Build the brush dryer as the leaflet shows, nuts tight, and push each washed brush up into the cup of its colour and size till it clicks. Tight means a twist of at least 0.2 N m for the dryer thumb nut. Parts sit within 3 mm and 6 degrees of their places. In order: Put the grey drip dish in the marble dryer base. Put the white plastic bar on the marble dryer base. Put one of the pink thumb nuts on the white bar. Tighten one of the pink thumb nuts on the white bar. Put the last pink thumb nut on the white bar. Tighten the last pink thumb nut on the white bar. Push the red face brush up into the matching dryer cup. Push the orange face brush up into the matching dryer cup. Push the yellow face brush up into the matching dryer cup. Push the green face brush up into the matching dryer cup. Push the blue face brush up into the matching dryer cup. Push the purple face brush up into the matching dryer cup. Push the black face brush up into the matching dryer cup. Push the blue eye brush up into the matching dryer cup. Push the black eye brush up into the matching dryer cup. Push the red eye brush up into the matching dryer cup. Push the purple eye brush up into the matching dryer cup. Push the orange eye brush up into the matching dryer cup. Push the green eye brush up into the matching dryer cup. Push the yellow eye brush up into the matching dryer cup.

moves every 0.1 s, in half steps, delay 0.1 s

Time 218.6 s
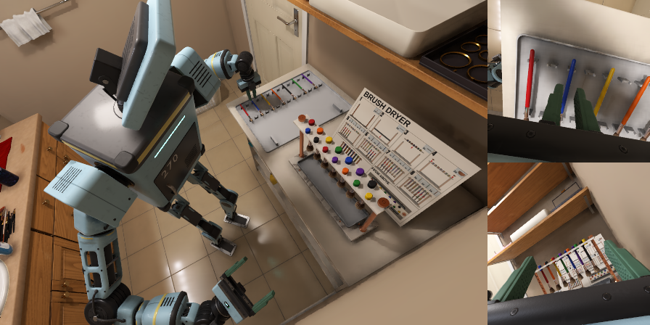C556 R476671268577455545561532427100e358682251 L468712487501600500590499543018e392663499

L503516495
L504530491
L504540491
L504544493
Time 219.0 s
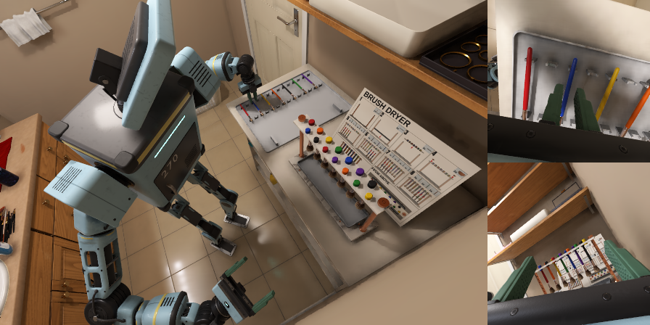C556 R476671268577455545561532427100e358682251 L469716486501600500590499543018e392664499

L503540497
L502532501
L500518500
hold
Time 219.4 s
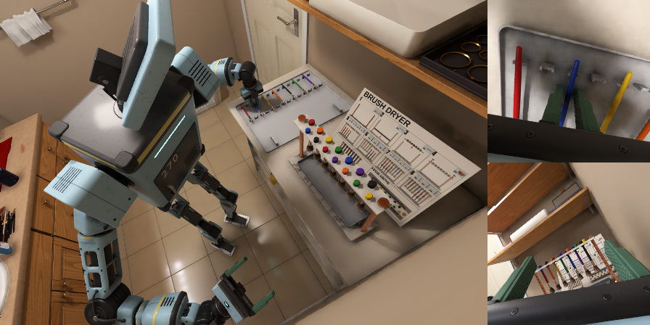C556 R476671268577455545561532427100e358682251 L470725485501600500590499543018e393667498

hold
L500500500500500500482
hold
hold
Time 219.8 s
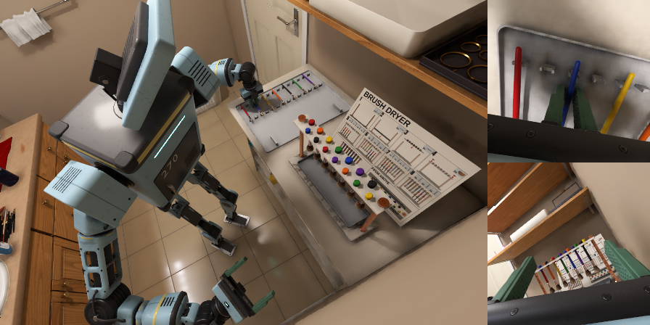C556 R476671268577455545561532427100e358682251 L469725485501600500590499543008e393667498

hold
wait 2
L500478500
L500454500
L503434495
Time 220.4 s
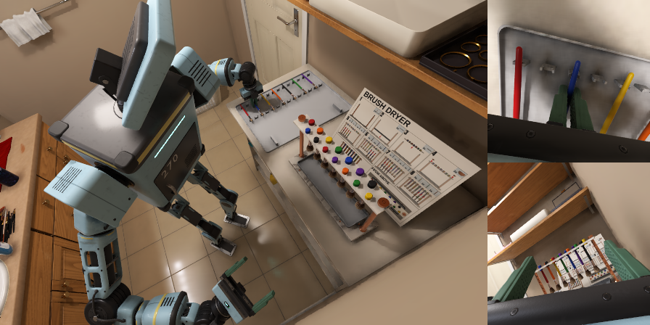C556 R476671268577455545561532427100e358682251 L470723485501600500590499543007e393666498

L508432484498504499500
L520456464494512498500
L531488444491520496500
L546508419488526489500
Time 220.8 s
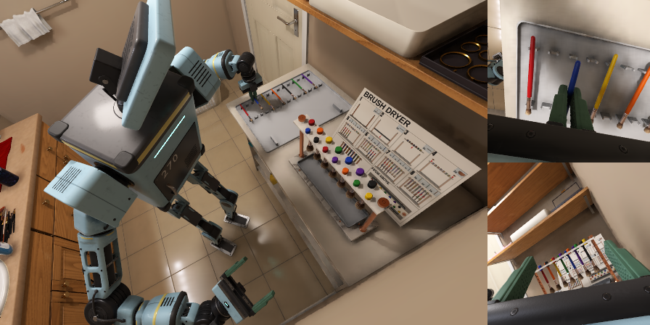C556 R476671268577455545561532427100e358682251 L471710481502600498592499539007e396664501

L557514399486532484500
L562514388487538480500
L561514384488540476500
L559514383491540473500e567524495
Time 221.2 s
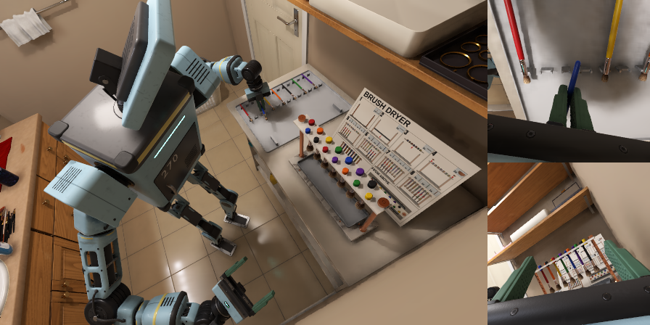C556 R476671268577455545561532427100e358682251 L482713460510599488598492517007e408667502

L560512381494540469500
L558512379496542466500
L554510380501544463500e583518484
L549506383506544460500e580528471
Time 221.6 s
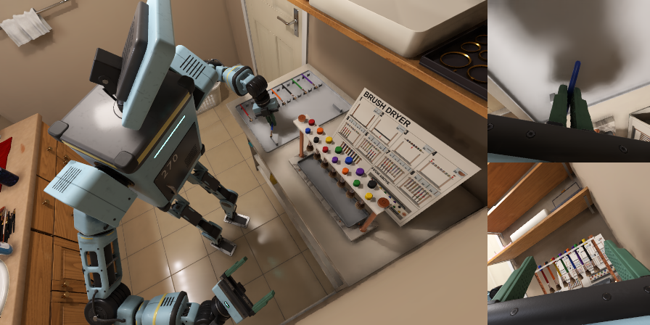C556 R476671268577455545561532427100e358682251 L495716435526594478595471488007e425671500

L545504382511544457500e574544455
L536500379516546455500e563558440
L527496379523548450500e552566427
L522480386532546442500e542566420
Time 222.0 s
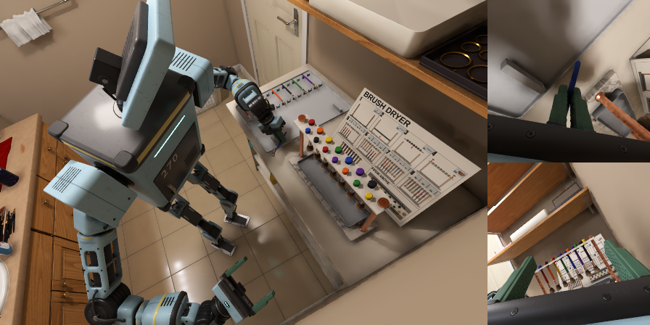C556 R476671268577455545561532427100e358682251 L503717409545585474573448456007e441680491

L518464397538542433500e531560419
L516448413545532429500
L515434434550522428500
L515424452556510430500
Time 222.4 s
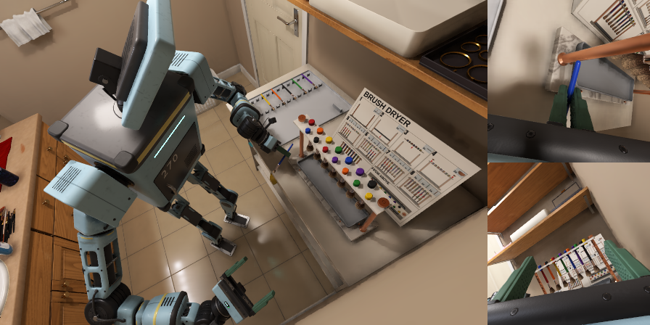C556 R476671268577455545561532427100e358682251 L507710388574564477527441424007e449693473

L513420466559500431500
L510418476562490438500
L508420484562482444500
L504432491553480456500e510516438
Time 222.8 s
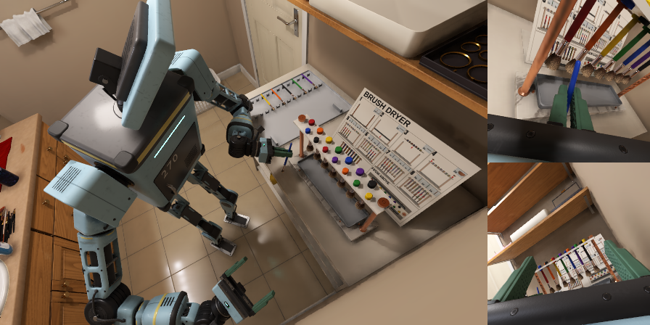C556 R476671268577455545561532427100e358682251 L509693379597526495503473404007e455698456

L503450497539484469500e484522457
L500472500521490483500e481518477
L500490500508496494500e492508492
hold
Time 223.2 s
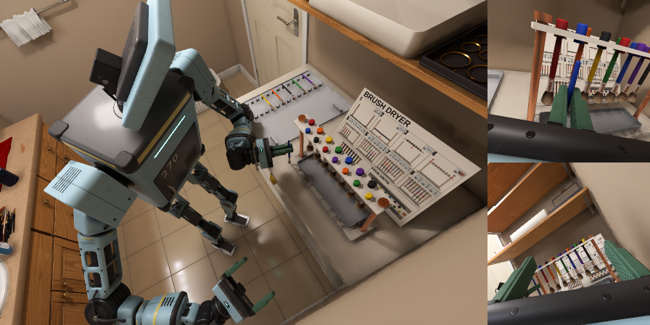C556 R476671268577455545561532427100e358682251 L510682378599500511511500401007e455702446

hold
hold
hold
L520500503
L540500506
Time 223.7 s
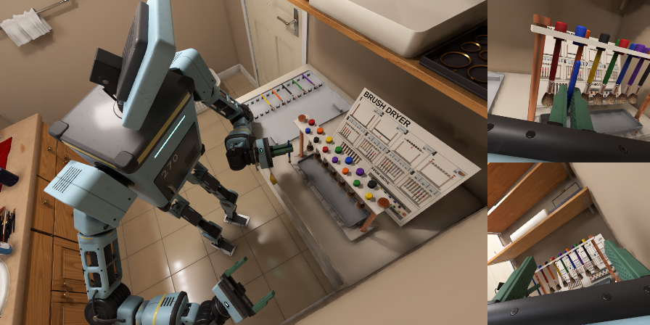C556 R476671268577455545561532427100e358682251 L510682378599500511511501401007e455702446

L558500509
L564500506
L558500507
L544500505
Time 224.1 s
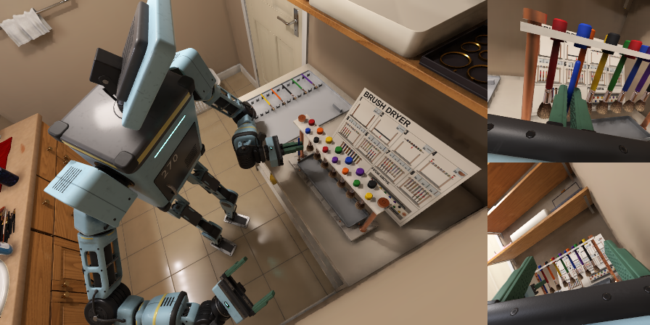C556 R476671268577455545561532427100e358682251 L521682379599500511511501401007e459700447

L524500502
hold
hold
hold
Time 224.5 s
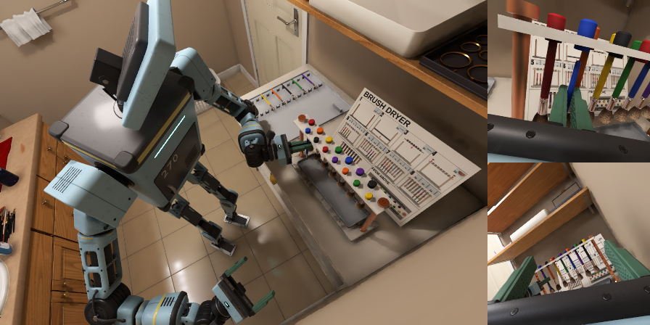C556 R476671268577455545561532427100e358682251 L527682380599500511511501401007e461698448

hold
L499486502
L499472502
L500464500
L499464498
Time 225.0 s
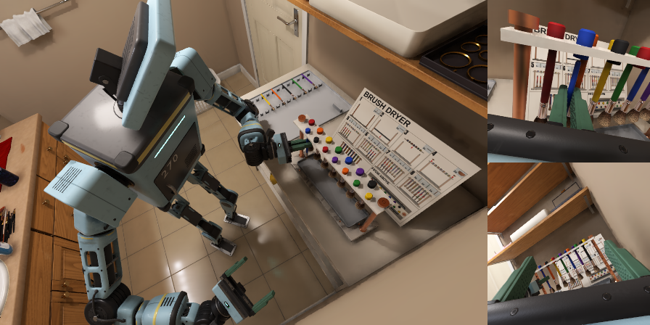C556 R476671268577455545561532427100e358682251 L527679380599500511511501401007e462698448

L500470500
L500480500
L500490500
L500494500501500498500
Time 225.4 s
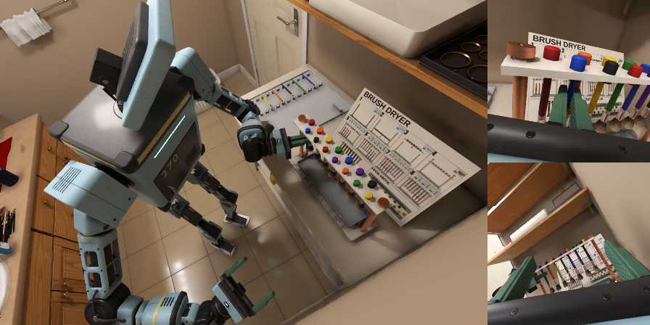C556 R476671268577455545561532427100e358682251 L527673380599500511511501401007e464697446

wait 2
L499498502
L499502502
L496502501
hold
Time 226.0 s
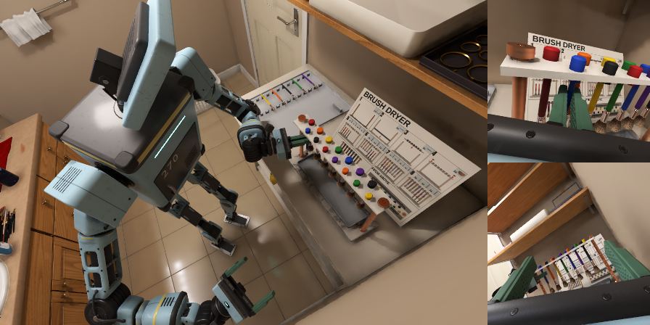C556 R476671268577455545561532427100e358682251 L527673380599500511511501401007e464697446

L494502500
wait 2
L494502500500500500514
L494502500500500500511
L496504501
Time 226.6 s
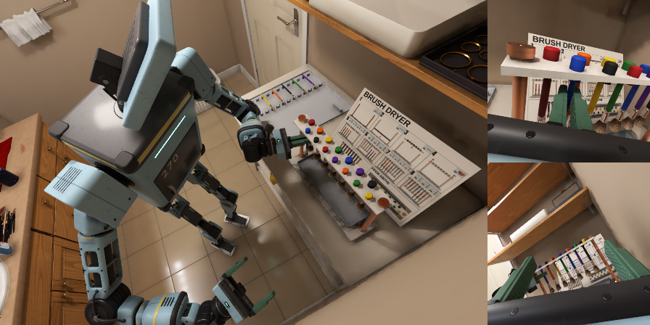C556 R476671268577455545561532427100e358682251 L527673380599499511511501401010e464697446

L500504500
L490504497
L468504496
L446506494499500502500e483512495
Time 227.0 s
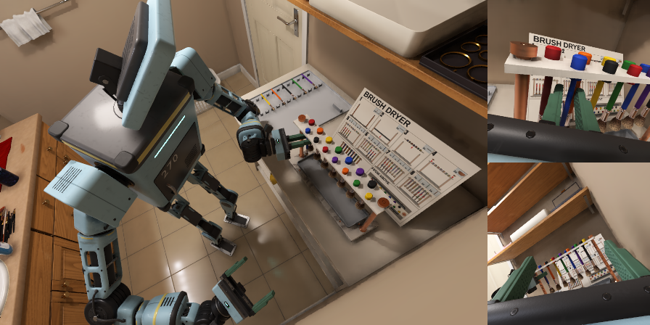C556 R476671268577455545561532427100e358682251 L526674380599499511511501401018e463697447

L429512496497500503500e469520492
L437522504489498510500e447530490
L464538520481494516500e440528499
L489558541469490525500
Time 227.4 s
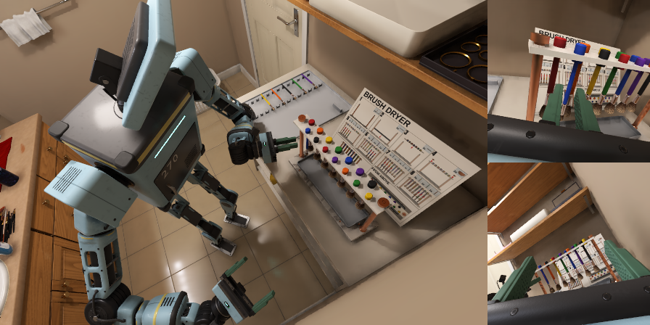C556 R476671268577455545561532427100e358682251 L513677379599504511511498401018e455702445

L498582562453484537500
L499596576443480543500
L497598584438474546500
L495592590436470545500
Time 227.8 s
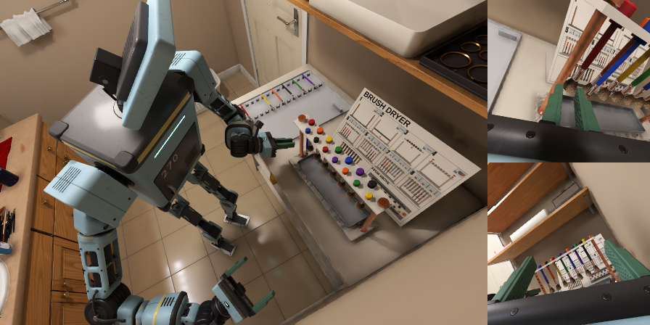C556 R476671268577455545561532427100e358682251 L512693392593533515525472408018e443705452

L496586594436468545500
L497572598439466544500
L499556605442464541500e445490537
L503532608445466537500e454488534
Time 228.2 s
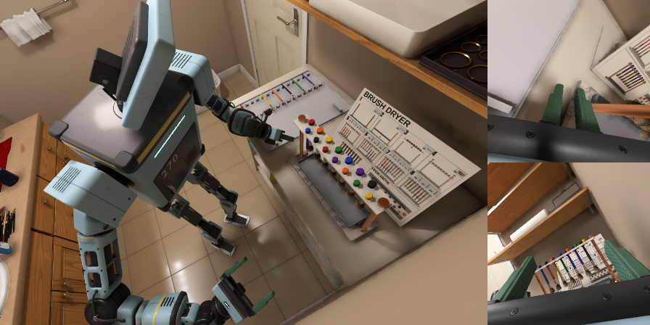C556 R476671268577455545561532427100e358682251 L511711412572569511559449437018e430704464

L504510613450470532500e472478542
L505494615455472530500e488474546
L503488615461474531500e501478535
L501484616469474531500e516482527
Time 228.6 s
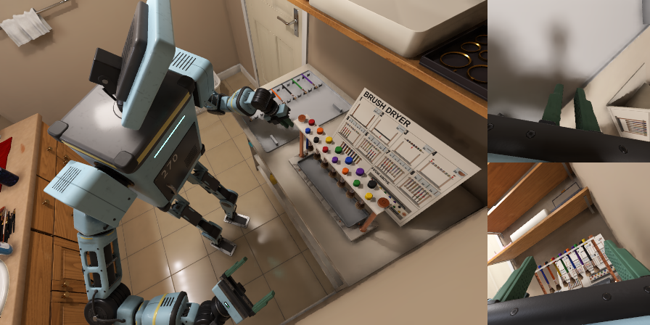C556 R476671268577455545561532427100e358682251 L513715436550586495583450474018e423699472

L500484618475472533500e527478530
L496488617481470534500e528452561
L496486619487468534500e521418592
L495486623493468533500e518402596
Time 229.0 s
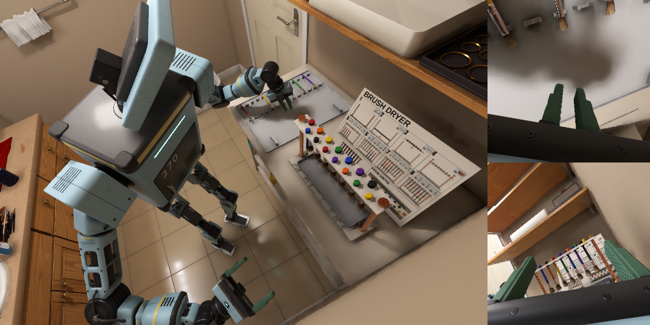C556 R476671268577455545561532427100e358682251 L513712461530594486595470501018e427693481

L497484623500468531500e521402580
L497484621505466528500e522414559
L496484619510466523500e521420547
L497490607514470518500
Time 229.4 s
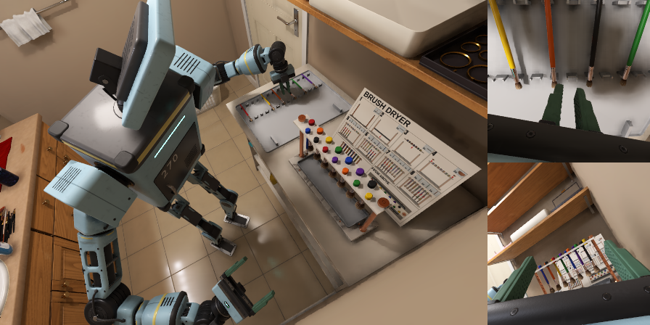C556 R476671268577455545561532427100e358682251 L513709488511599489596492525018e432673498

L498498586513478514500
L499514560510484509500
L500528531
L499530512504496501500
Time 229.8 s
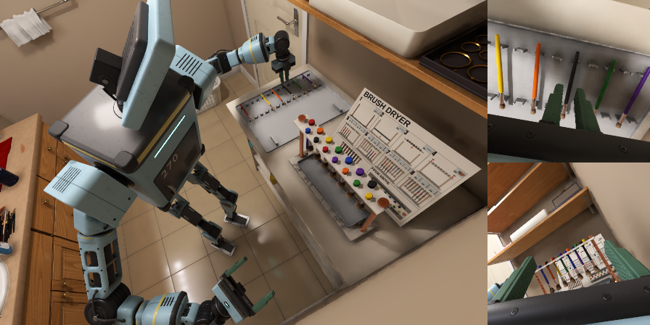C556 R476671268577455545561532427100e358682251 L513709507501600498591500542018e436664502

L499516504
hold
hold
L503514495501502498500
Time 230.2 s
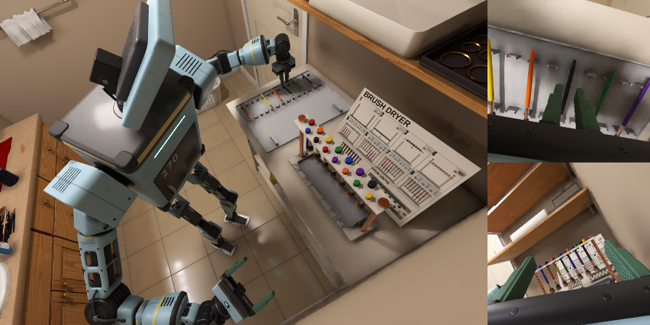C556 R476671268577455545561532427100e358682251 L513712509500600500590500544018e436665502

L505530489
L505540489
L504542493
L503540497
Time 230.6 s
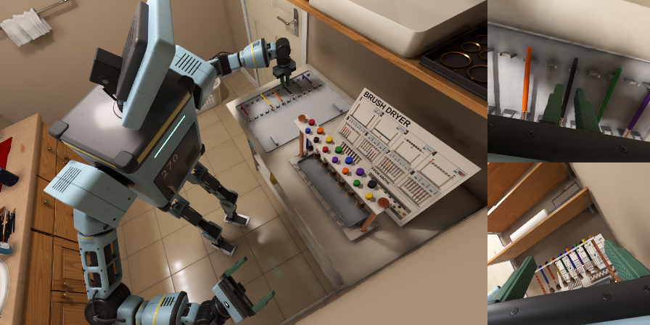C556 R476671268577455545561532427100e358682251 L514718507501600500590499543018e436666501

L501532498
L500518500
hold
hold
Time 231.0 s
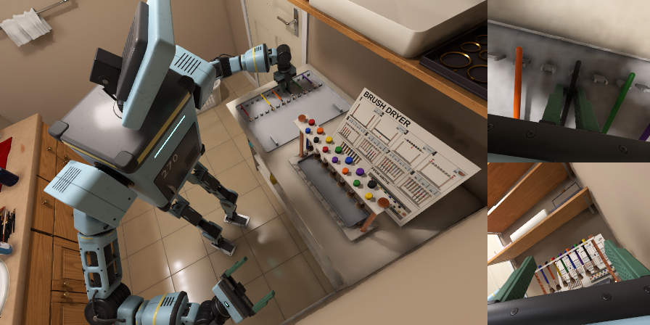C556 R476671268577455545561532427100e358682251 L514724507501600500590499543018e436668500

L500500500500500500482
hold
hold
hold
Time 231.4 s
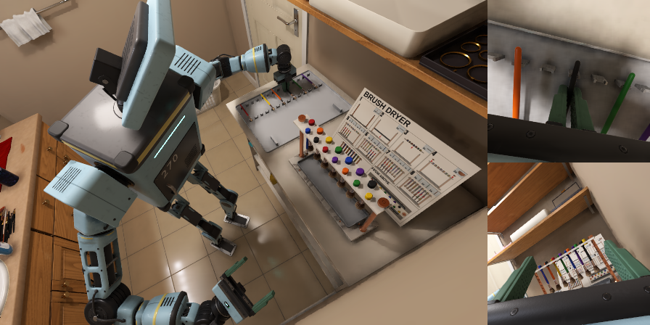C556 R476671268577455545561532427100e358682251 L514725507501600500590499543007e436668500

hold
hold
L500476500
L501452498
L500434494498502499500
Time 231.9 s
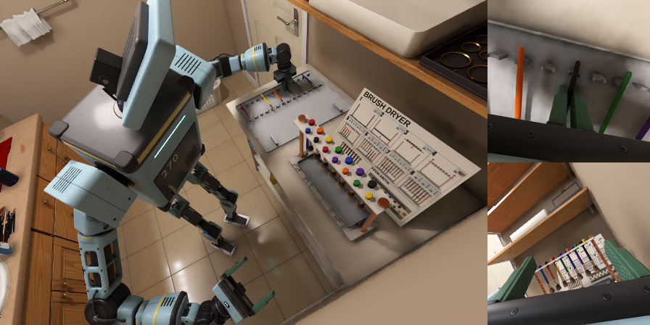C556 R476671268577455545561532427100e358682251 L514721507502600500590499543007e436668500

L498430485496506499500
L499452463495512497500
L498484437491520494500
L497506410488528489500
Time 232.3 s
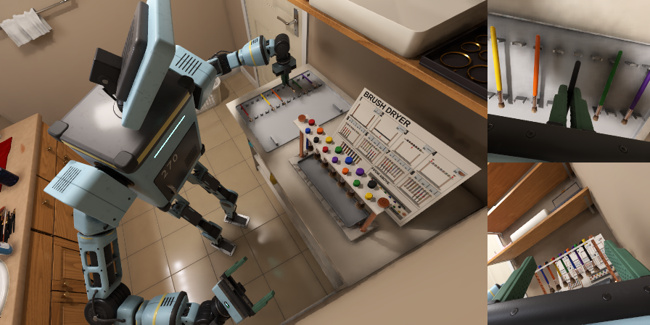C556 R476671268577455545561532427100e358682251 L514710501503600497593498537007e435665502

L496510387486536484500
L493510376487540480500
L494510372487540478500
L494512372492540475500
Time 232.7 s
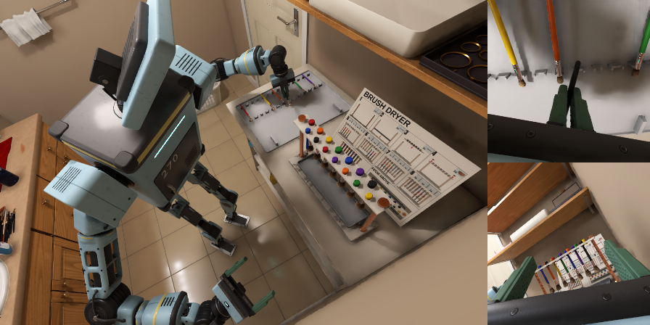C556 R476671268577455545561532427100e358682251 L512712477513598486599488511007e431672499

L496512371495540472500
L494510370499540471500
L494508372504538470500
L493508374508538469500
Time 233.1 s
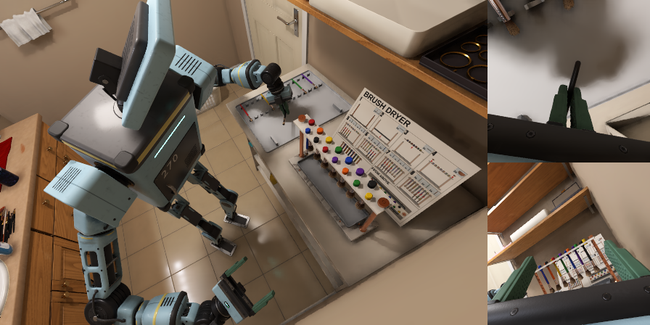C556 R476671268577455545561532427100e358682251 L510714449527594478593469483007e428677496

L493506374512536470500e526522480
L493506374516536471500e542528472
L493506374520536472500e553534462
L492502378524534473500e560542445
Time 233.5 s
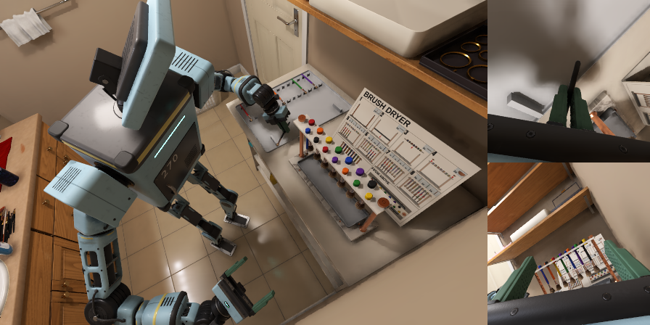C556 R476671268577455545561532427100e358682251 L508716422541589478576454455007e433682492

L492496378526534470500e563550425
L498484380530534462500e560554412
L504470381535532451500e557550401
L514450392542528441500e556538397
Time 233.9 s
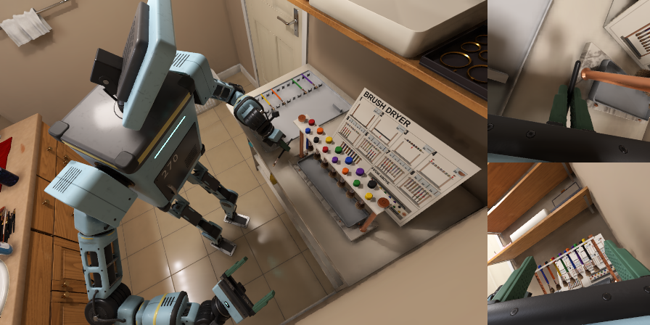C556 R476671268577455545561532427100e358683251 L507713396559579484549450428007e446692476

L520438406548524434500e553526398
L525428420555516432500e552516402
L525422434557508432500
L526416447556502434500e532506417
